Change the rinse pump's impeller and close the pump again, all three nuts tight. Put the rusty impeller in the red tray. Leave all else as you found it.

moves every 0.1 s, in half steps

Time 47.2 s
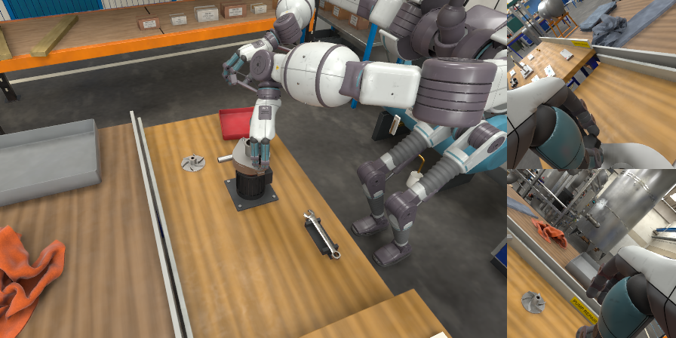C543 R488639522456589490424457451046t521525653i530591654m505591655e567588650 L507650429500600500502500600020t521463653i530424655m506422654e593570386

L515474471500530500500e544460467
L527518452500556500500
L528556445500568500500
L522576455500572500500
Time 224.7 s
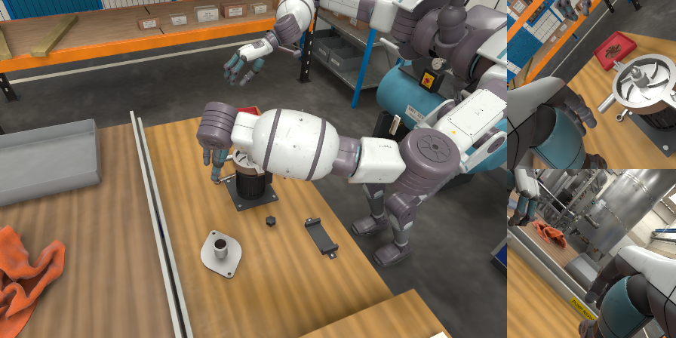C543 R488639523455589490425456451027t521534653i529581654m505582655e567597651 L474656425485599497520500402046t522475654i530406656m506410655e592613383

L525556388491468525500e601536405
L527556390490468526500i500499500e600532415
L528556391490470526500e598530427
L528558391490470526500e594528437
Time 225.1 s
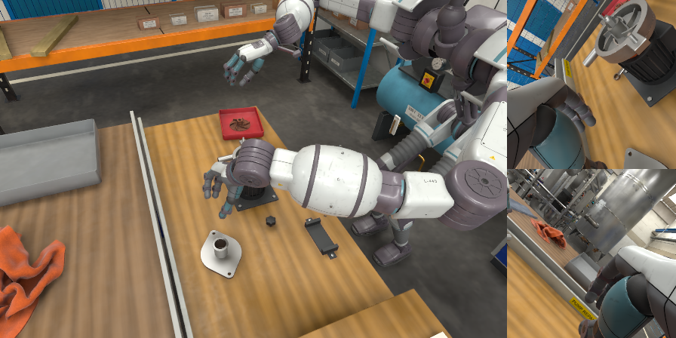C543 R487639523455589490425456451027t521534653i529581654m505582655e567597651 L479669398468593483545499411059t521482653i530402655m506402654e613620365

L523558402490474523500
L517556427492480517500
L509552454495488512500
L503550479
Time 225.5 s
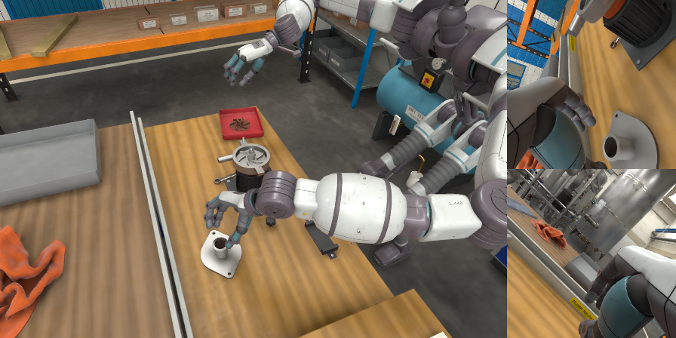C543 R487639523455589490425456451027t521534653i529581654m505582655e567597651 L482680384461588474556500417059t521482653i530403655m506402654e626626358

L501540493499498501500
L500520500
L501506501
hold
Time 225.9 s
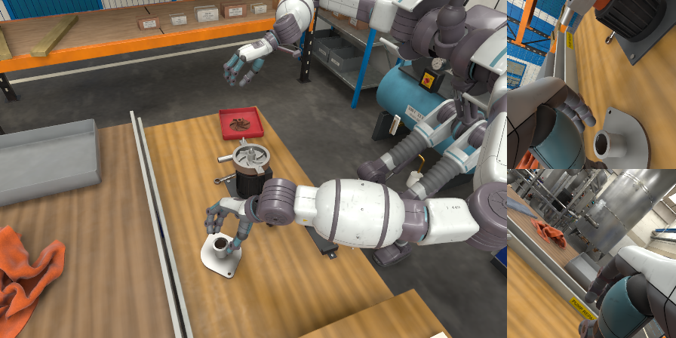C543 R487639523455589490425456451027t521534653i529581654m505582655e567597651 L482684384460588473557500418059t521482653i530403655m506402654e626628359

L500500500
L497508500t500498500i500501499
L497522500500498500500m500502500
L497532503500496500500
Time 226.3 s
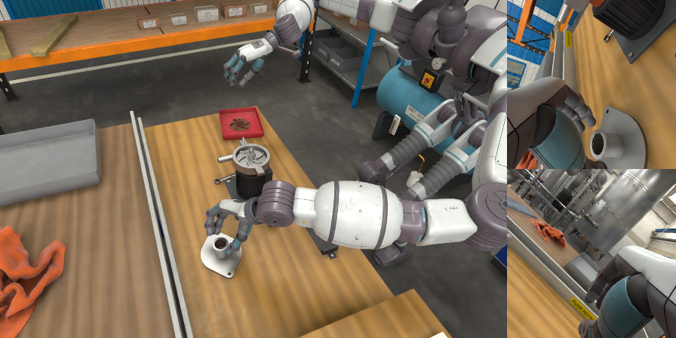C543 R487639523455589490425456451027t521534653i529581654m505582655e567597651 L482687384461588473557500418057t521480653i530404654m506403654e626629359

L499534501e496508504
L499530501
L500528500
L500524500t500498500i500502500m500503500
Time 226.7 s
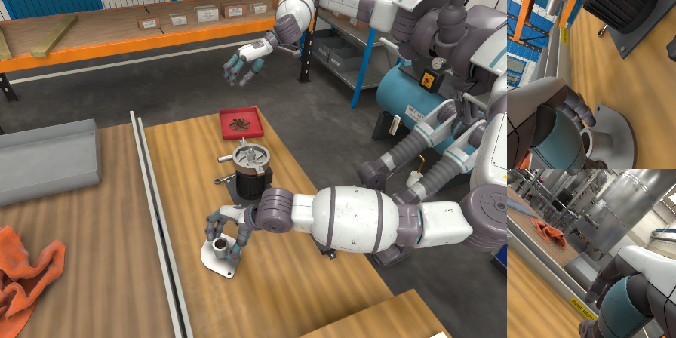C543 R487639523455589490425456451027t521534653i529581654m505582655e567597651 L482693384461588473558500419056t521480653i530404654m506404654e626631360

L500514500t500496500i500504500m500504500
Lm500504500
Lt500496500i500504500m500504500
Lt500497500i500504500m500504500
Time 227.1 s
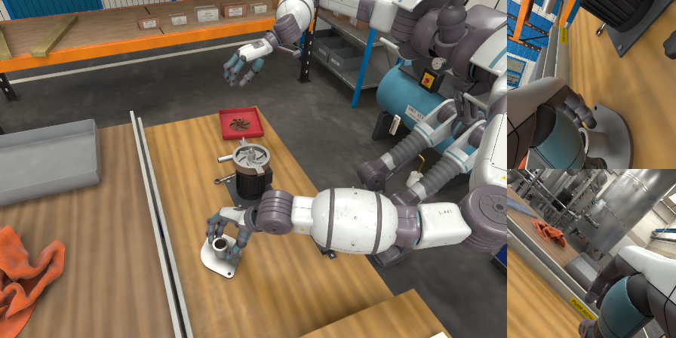C543 R487639523455589490425456451027t521534653i529581654m505582655e567597651 L482695384461588473558500418046t522476653i530408654m506409654e626632360

Lt500497500m500504500
Lt500497500i500504500m500504500
Lt500497500m500504500
Lt500497500i500503500m500504500
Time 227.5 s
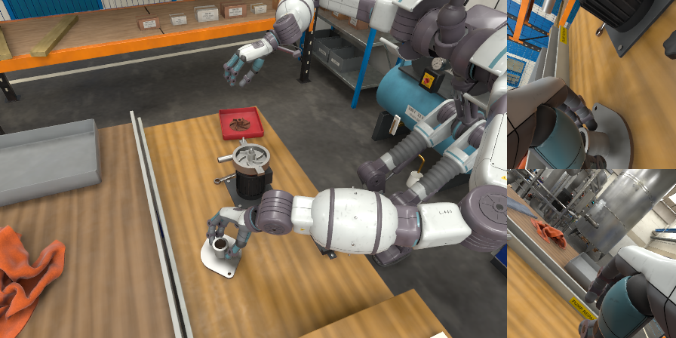C543 R487639523455589490425456451027t521534653i529581654m505582655e567597651 L482695384461588473558500418039t522472653i530413654m506414654e626632360

Lt500497500i500503500m500504500
Lt500497500i500503500m500499500
Lt499497500i500503500m500499500
Lt499496500i500503500
L500490500t500497500i500502500m500502500
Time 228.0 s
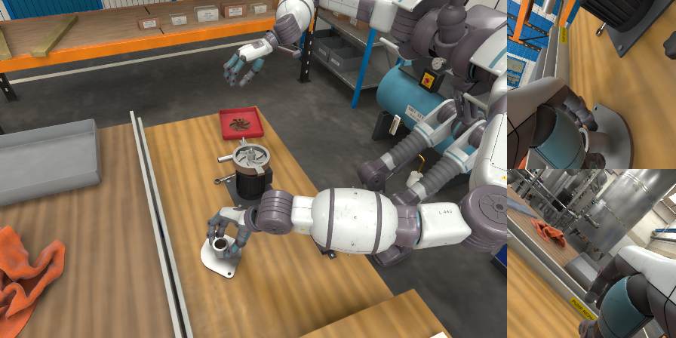C543 R487639523455589490425456451027t521534653i529581654m505582655e567597651 L482695384461588473558500418034t521469653i530415654m506414654e626632360

L500468500t501486497i499509498m500506499
L502442507t502475492i499516495m500510497
L507424522t503467489i499521494m500514495e505464486
L514410545t501468489i500519494e506456484
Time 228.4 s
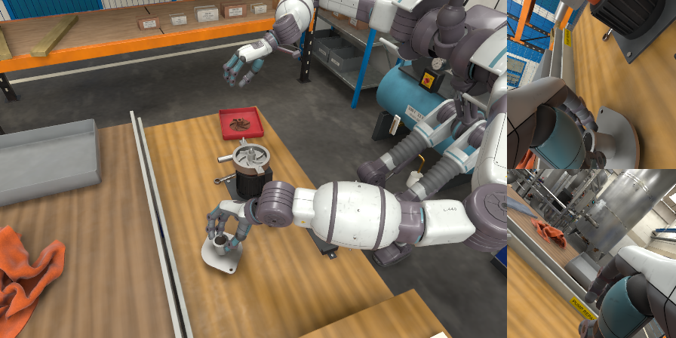C543 R487640522455589490425456451027t521534653i529581654m505582655e567597651 L482686385461588473558500419032t524467653i530417654m505414655e626628359

L522398560t501467489i500521493m501516494e506456484
L525396568500502500500e506458487
L525400571e500460492
L523404570e497460495
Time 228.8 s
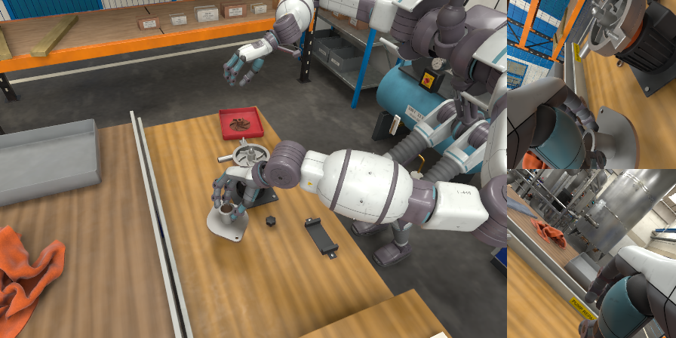C543 R487639523455589490425456451027t521534653i529581654m505582655e567597651 L487667399461588473557500418031t524467653i531418654m505414655e627620356

L523404570e493458496
L526406572e490464499
L528410579e489464501
L530424586501502501500t500467489i498520494e486468504
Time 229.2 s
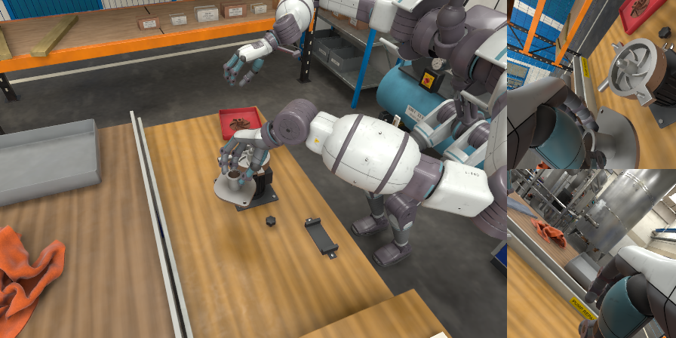C543 R487639523455589490425456451027t521534653i529581654m505582655e567597651 L492648414461588473557500418031t524467653i531418654m505414655e626612356

L532444596e478474510
L535464604e475484513
L536480610e473492516
L534492600e470496519
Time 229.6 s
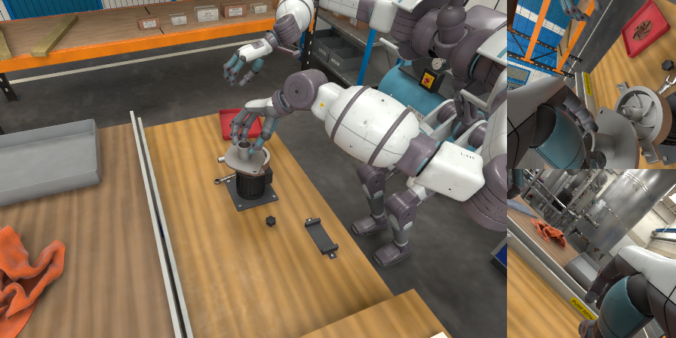C543 R487639523455589490425456451027t521534653i529581654m505582655e567597651 L499641435460588473557501418031t524468653i530418654m505414655e621609358

L528504582e475504515
L520518553t499467488m502516494e485510511
L510530525500502500500e496516504
L505528507e503516500
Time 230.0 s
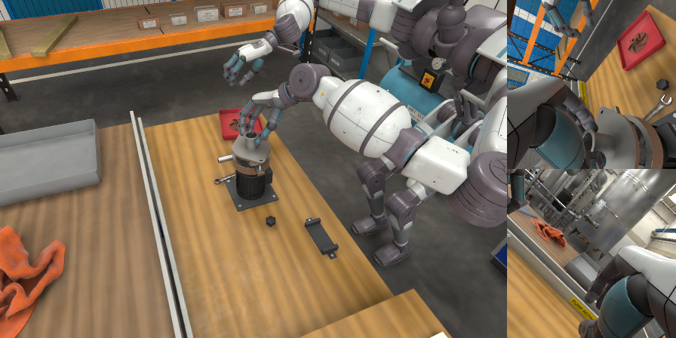C543 R487639523455589490425456451027t521534653i529581654m505582655e567597651 L503645447460588473557501418031t523468653i530418654m506414655e617611361

L503514500e504510498
Le501500499
hold
hold
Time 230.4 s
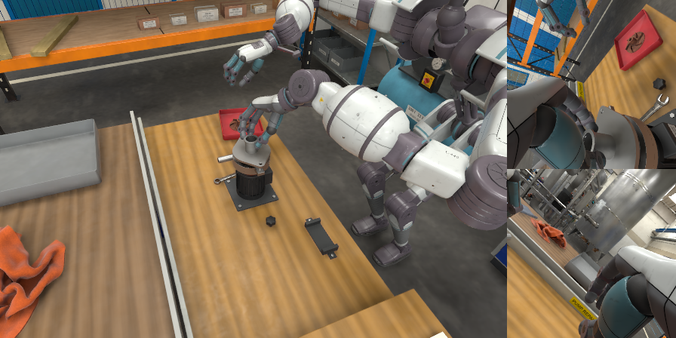C543 R487639523455589490425456451027t521534653i529581654m505582655e567597651 L503648448460588474556501417031t523468653i530418654m506414655e617612361

L503494497503502505500
L505494494508502510500
L507500495507502507500
L504504498t499467489
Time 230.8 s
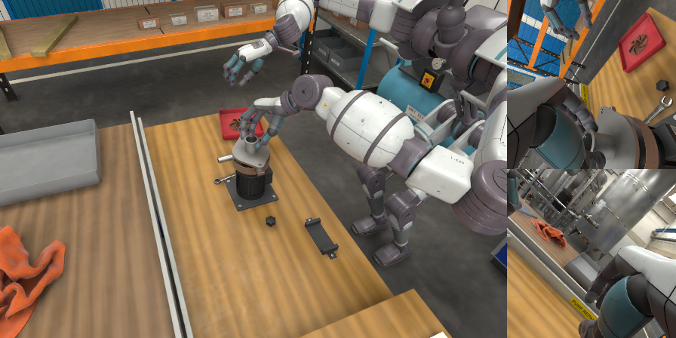C543 R487639523455589490425456451027t521534653i529581654m505582655e567597651 L503648447456587478555507417031t523467653i530418654m506414655e621614359

hold
hold
hold
L503494500
hold
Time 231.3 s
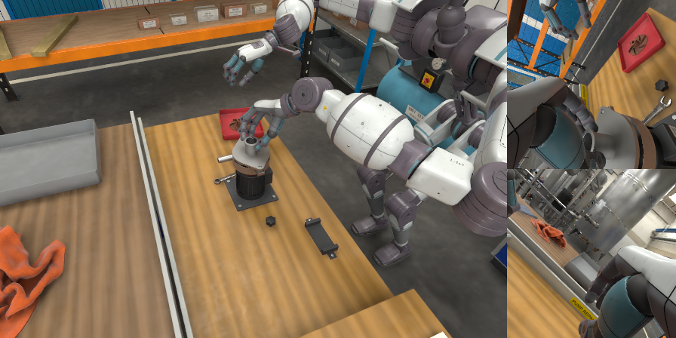C543 R487639523455589490425456451027t521534653i529581654m505582655e567597651 L503649447456587478555507417031t523468653i530418654m506414655e621615359

L503502500501500501500
L501512499t498475492i500515495m500513495
L501512499501500501500t499491498i500505499m500505499
Lt501500500i500499500m501500500
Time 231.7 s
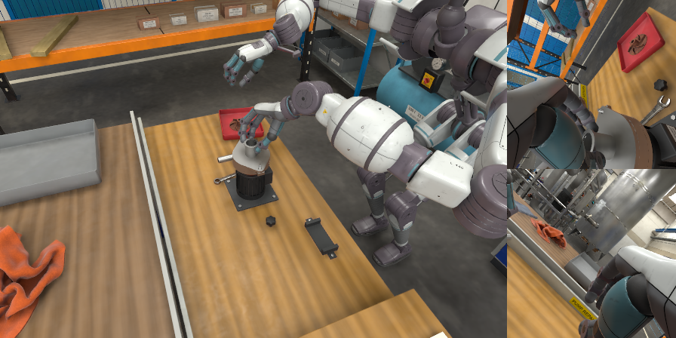C543 R487639523455589490425456451027t521534653i529581654m505582655e567597651 L503651447456587479555508417032t522468653i530418654m505414656e622617359

L501500501t500501500m501499500
Li499499500
Lt499500500m500499500
Lt500502500i500497500m500497500
Lt499506500i500493500m500494499
